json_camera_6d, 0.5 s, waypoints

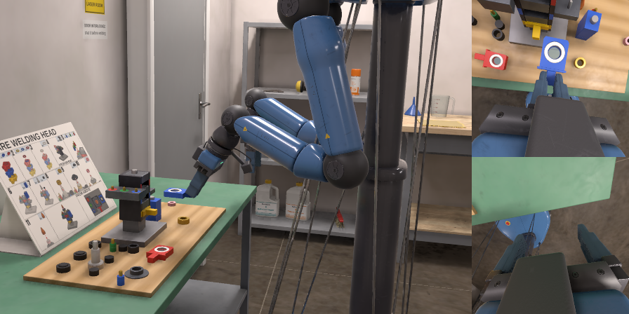R 60 30 1895, -3 98 21, 24 -20 95, 94. L -111 88 1469, -50 81 32, 28 -20 94, 15. Base. Camera 1395, 3 -98 -21
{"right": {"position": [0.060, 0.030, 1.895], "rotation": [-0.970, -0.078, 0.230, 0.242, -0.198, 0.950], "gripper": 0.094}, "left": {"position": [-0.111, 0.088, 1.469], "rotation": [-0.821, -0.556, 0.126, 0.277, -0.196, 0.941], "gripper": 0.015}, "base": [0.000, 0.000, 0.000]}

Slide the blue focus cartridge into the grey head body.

{"right": {"position": [0.060, 0.030, 1.896], "rotation": [-0.970, -0.078, 0.231, 0.242, -0.198, 0.950], "gripper": 0.094}, "left": {"position": [-0.151, 0.102, 1.441], "rotation": [-0.830, -0.550, 0.092, 0.238, -0.200, 0.950], "gripper": 0.000}, "base": [0.000, 0.000, 0.000]}
